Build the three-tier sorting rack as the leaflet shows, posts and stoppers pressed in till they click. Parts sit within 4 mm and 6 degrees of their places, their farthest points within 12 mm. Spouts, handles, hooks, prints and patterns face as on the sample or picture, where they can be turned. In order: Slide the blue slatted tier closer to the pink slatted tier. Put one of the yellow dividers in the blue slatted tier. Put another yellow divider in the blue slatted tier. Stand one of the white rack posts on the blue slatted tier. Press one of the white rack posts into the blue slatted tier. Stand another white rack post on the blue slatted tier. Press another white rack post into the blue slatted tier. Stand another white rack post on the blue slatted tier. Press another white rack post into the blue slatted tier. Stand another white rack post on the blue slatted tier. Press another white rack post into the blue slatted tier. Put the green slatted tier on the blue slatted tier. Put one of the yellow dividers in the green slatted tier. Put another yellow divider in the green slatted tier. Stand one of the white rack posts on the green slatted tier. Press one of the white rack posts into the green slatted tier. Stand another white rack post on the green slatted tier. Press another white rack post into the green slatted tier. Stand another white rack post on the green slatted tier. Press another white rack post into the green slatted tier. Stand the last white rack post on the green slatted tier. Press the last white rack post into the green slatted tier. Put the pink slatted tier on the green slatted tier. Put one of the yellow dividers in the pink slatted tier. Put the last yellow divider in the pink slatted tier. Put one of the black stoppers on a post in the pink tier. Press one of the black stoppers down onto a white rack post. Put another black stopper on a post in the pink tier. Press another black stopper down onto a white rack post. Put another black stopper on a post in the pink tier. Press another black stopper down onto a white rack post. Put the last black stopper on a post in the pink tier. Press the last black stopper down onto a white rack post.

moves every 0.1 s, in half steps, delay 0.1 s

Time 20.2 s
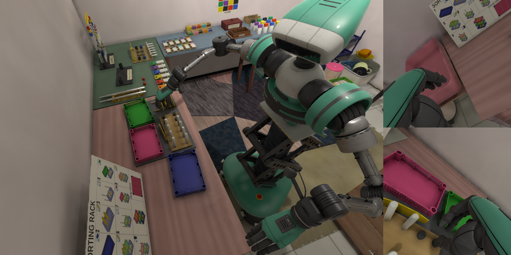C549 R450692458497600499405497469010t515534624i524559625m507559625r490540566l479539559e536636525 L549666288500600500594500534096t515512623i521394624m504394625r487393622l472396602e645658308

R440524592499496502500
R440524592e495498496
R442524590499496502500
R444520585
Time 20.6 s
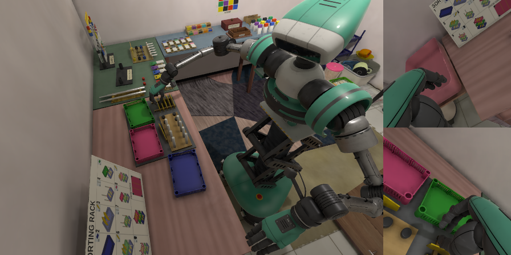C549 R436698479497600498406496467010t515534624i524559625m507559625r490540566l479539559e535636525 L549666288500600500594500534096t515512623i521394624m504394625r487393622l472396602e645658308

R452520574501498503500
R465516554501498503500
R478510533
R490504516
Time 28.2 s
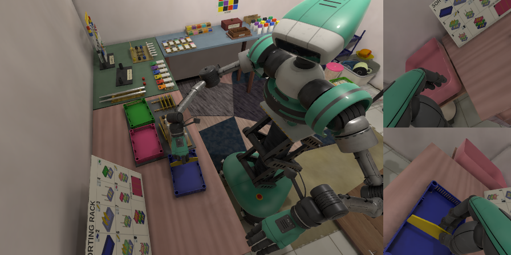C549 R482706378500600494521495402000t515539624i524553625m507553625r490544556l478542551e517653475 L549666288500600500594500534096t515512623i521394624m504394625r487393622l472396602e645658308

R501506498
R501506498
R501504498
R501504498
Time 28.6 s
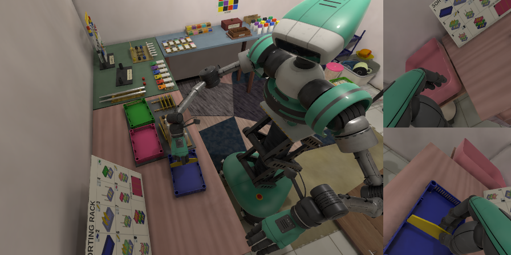C549 R482707377500600494521494402000t515539624i524553625m507553625r490544556l478542551e517654474 L549666288500600500594500534096t515512623i521394624m504394625r487393622l472396602e645658308

R501506496
R501508496
R501510498
R500512500
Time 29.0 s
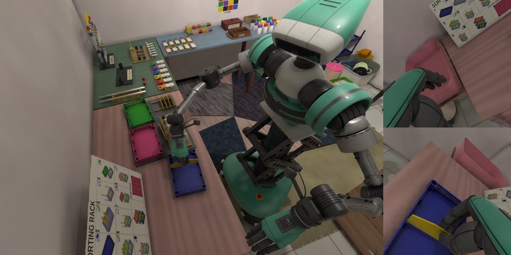C549 R482708377500600494521494402000t515539624i524553625m507553625r490544556l478542551e517654473 L549666288500600500594500534096t515512623i521394624m504394625r487393622l472396602e645658308

R502508501
hold
hold
hold
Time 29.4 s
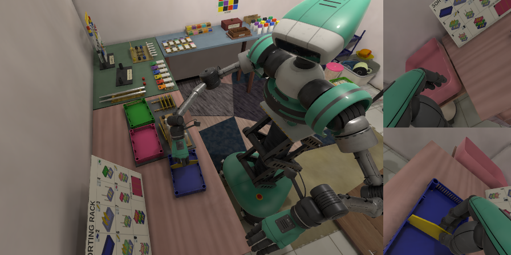C549 R482710377500600494521494402000t515539624i524553625m507553625r490544556l478542551e517655473 L549666288500600500594500534096t515512623i521394624m504394625r487393622l472396602e645658308

hold
hold
R498498499
hold
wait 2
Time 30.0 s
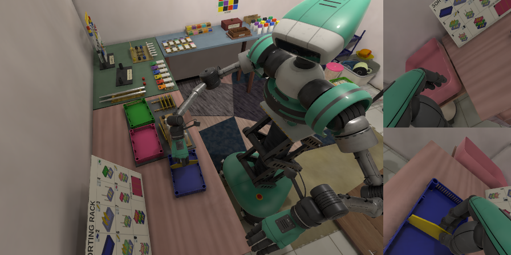C549 R482710376500600494521494402000t515539624i524553625m507553625r490544556l478542551e517655473 L549666288500600500594500534096t515512623i521394624m504394625r487393622l472396602e645658308

R500510500497500501500
R502518501497500503500
R501524503497502503500
R499522502497502503500
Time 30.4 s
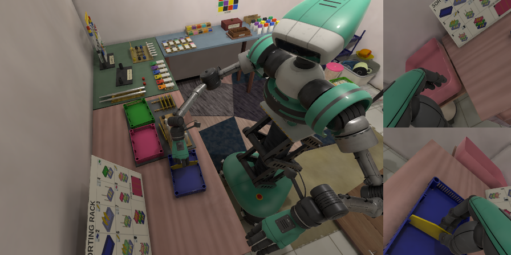C549 R482712376499600493521493402000t515539624i524553625m507553625r490544556l478542551e518656473 L549666288500600500594500534096t515512623i521394624m504394625r487393622l472396602e645658308

R501514503497500501500
hold
hold
R500500500
Rt500507498i499497499m499496498
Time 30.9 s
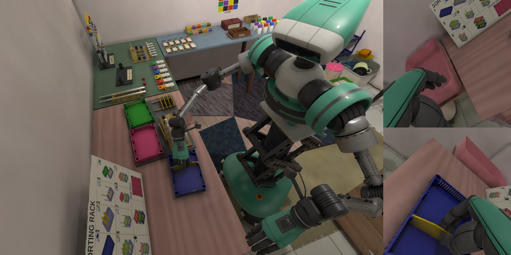C549 R482715377498600491521492403000t515539624i524553625m506553625r490544556l478542551e519657474 L549666288500600500594500534096t515512623i521394624m504394625r487393622l472396602e645658308

Rt500502499i500499499m500499499
R500498500t500499500i500501500m500501500
R500496500t500499500i500501500m500501500
R500492500t500498500i500502500m500502500
R500484500t500498500i500503500m500503500
R499472504t500497500i500503500m500503500
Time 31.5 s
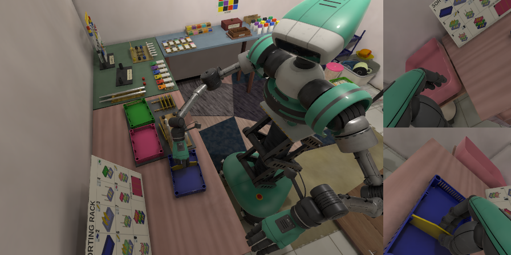C549 R482713377498600491521492403004t514536624i524555625m507556625r490544556l478542551e519657474 L549666288500600500594500534096t515512623i521394624m504394625r487393622l472396602e645658308

R492454518500506500500t500498500i500504500m500503500r500499502l500500502
R485438537500514500500m500502500r500498506l501498505
R476430557500520500500r500498504l500499503
R471430575501526498500r500498506l501498505e498464575
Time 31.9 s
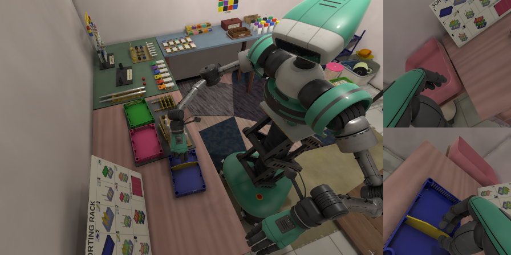C549 R480704382497600491514492401009t514535624i524559625m507559625r490542560l478540555e518654479 L549666287500600500594500534096t515512623i521394624m504394625r487393622l472396602e645658308

R466432583501528498500r500499505
R464440587501530498500
R462462593501532498500l500500502
R461484599501534498500r500500501
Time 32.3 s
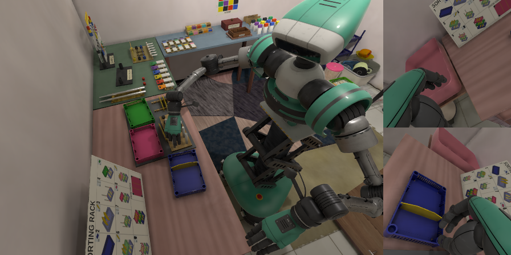C549 R473691399496600492494492401009t515535624i524559625m507559625r490540565l479539558e518647495 L549666288500600500594500534096t515512623i521394624m504394625r487393622l472396602e645658308

R459496602501536498500
R459500604501536498500
R457498604500536500500e530474561
R457500602501534498500
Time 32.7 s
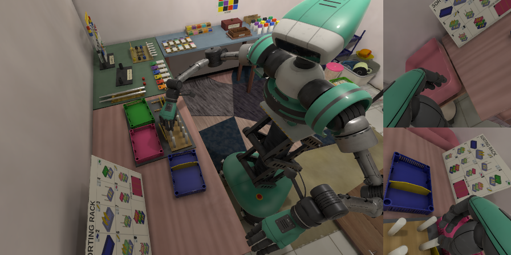C549 R464690420495600493469492405009t515535624i524559625m507559625r490540566l479539560e525644510 L549666288500600500594500534096t515512623i521394624m504394625r487393622l472396602e645658308

R457498602501534498500
R459500602501536498500
R459502604500536500500
R457506604500536500500
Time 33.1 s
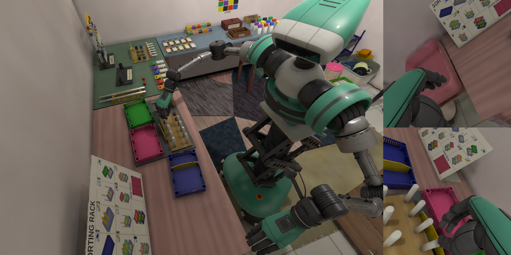C549 R454690444495600495443493418009t515535624i524559625m507559625r490540566l479539560e533638522 L549666288500600500594500534096t515512623i521394624m504394625r487393622l472396602e645658308

R457514602501536498500
R460520600501534498500
R458524600502534501500
R458526600502534501500
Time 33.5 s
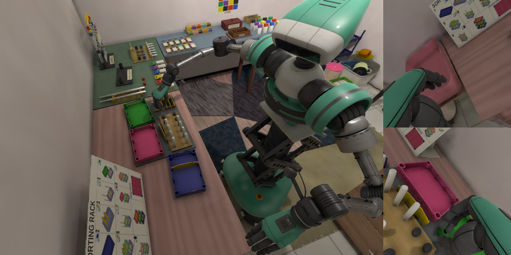C549 R447693462495600496427493432009t515535624i524559625m507559625r490540566l479539560e536637526 L549666288500600500594500534096t515512623i521394624m504394625r487393622l472396602e645658308

R458526600500536500500
R461526599501534498500e505496504
R462524593501532498500e500496500
R467520580500528500500
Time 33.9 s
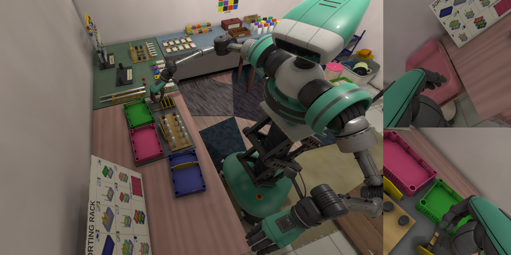C549 R437699485495600497411494455009t515535624i524559625m507559625r490540566l479539560e538636527 L549666288500600500594500534096t515512623i521394624m504394625r487393622l472396602e645658308

R476516557500520500500
R486510535500514500500
R494504517
R498500506
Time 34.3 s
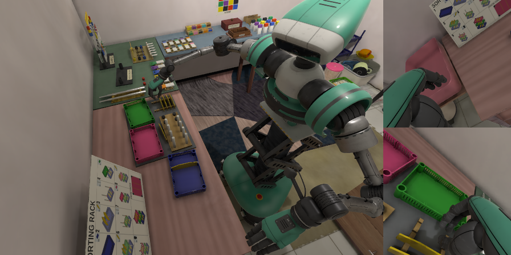C549 R434701494495600498407495465009t515535624i524559625m507559625r490540566l479539560e537636527 L549666288500600500594500534096t515512623i521394624m504394625r487393622l472396602e645658308

R499498502
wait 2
R502504501503500497500
R506508502505500491500
R509518503506500481500
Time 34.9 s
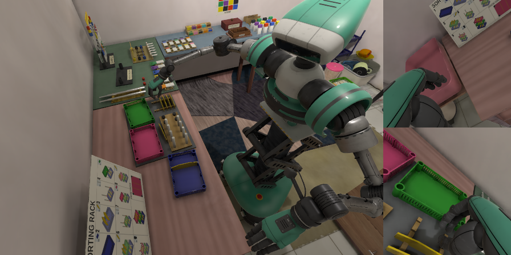C549 R434702494496600499406495465009t515535624i524559625m507559625r490540566l479539560e537636526 L549666288500600500594500534096t515512623i521394624m504394625r487393622l472396602e645658308

R513524504509500473500
R513530504512500470500
R513532504511500472500
R509532503508500482500
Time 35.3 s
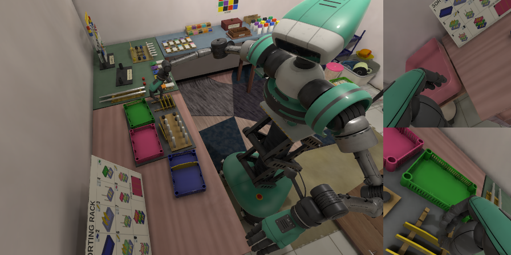C549 R437706495512599505407513465009t515535624i524559625m507559625r490540566l479539560e533639522 L549666288500600500594500534096t515512623i521394624m504394625r487393622l472396602e645658308

R506530502
R501526503
R500520500500500500500
R500512500
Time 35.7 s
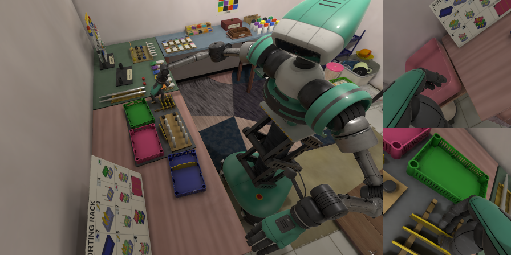C549 R438713496520598508409522466009t515535624i524559625m507559625r490540566l479539560e530642518 L549666288500600500594500534096t515512623i521394624m504394625r487393622l472396602e645658308

hold
hold
hold
R500500500t500505500i500496500m500495500
hold
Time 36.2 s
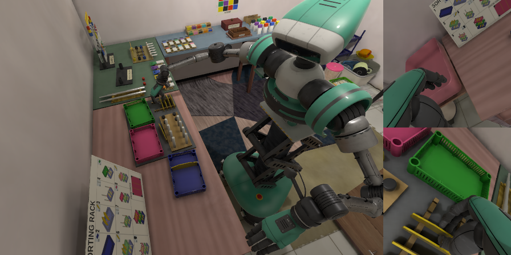C549 R438714496520598508409522466009t515535624i524559625m507559625r490540566l479539560e530642518 L549666288500600500594500534096t515512623i521394624m504394625r487393622l472396602e645658308

R500502500i500495500m500495500
Rt500504500i500495500m500495500
Rt501500500i500495500m499500500
Rt501505498i499499499m499498498
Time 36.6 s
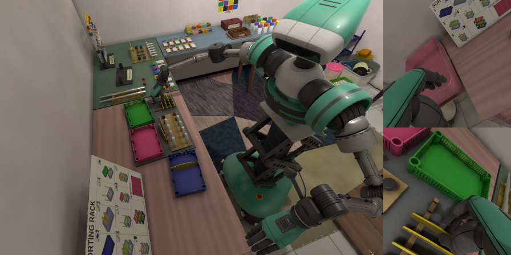C549 R438714496520598508409522466001t515538625i524554626m507554626r490540566l479539560e530642518 L549666288500600500594500534096t515512623i521394624m504394625r487393622l472396602e645658308

Rt501510496i498499498m499497497r500500498l500500498
Rt501512496i498498498m500495498r500500497l501500497
Rt501510497i499496498
Rt501508497r500500497l501501497
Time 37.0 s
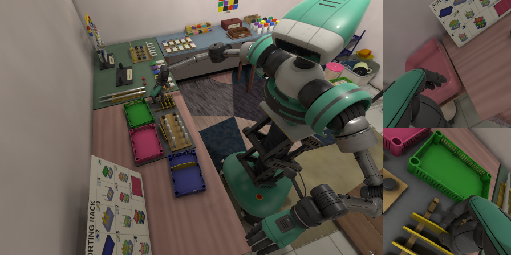C549 R438715496520598508409522466000t515540624i523554625m506554625r490540564l479539558e530642518 L549666288500600500594500534096t515512623i521394624m504394625r487393622l472396602e645658308

Rr500500497
R500488500t501509497i499496499l500500498
R502472501r500500497l500500498
R503444499
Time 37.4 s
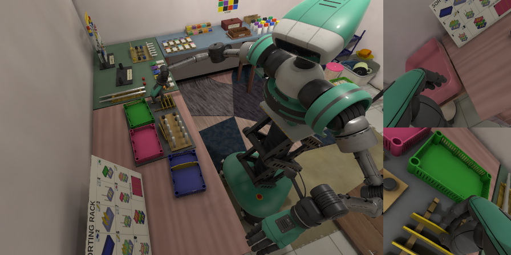C549 R438714496520598508409522466000t515539624i524554625m506554625r491540561l479540555e530642518 L549666288500600500594500534096t515512623i521394624m504394625r487393622l472396602e645658308

R505422491500498500500r499501497l500501498
R513418460499488502500
R525430431499478504500
R533442410497474503500t501508497r500501499l500501499e508478513
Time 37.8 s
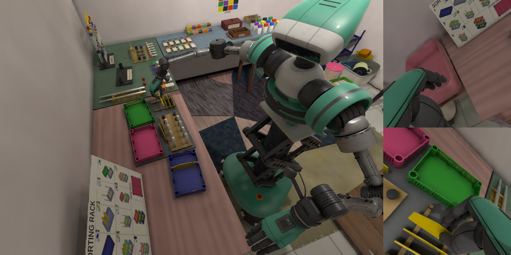C549 R439700493519598509410521463000t515540624i523554625m506554626r490541557l479541552e532637521 L549666288500600500594500534096t515512623i521394624m504394625r487393622l472396602e645658308

R534450404497472503500
R535454402497470503500
R536456400497468503500r500501499l500500499
R536464398497468503500
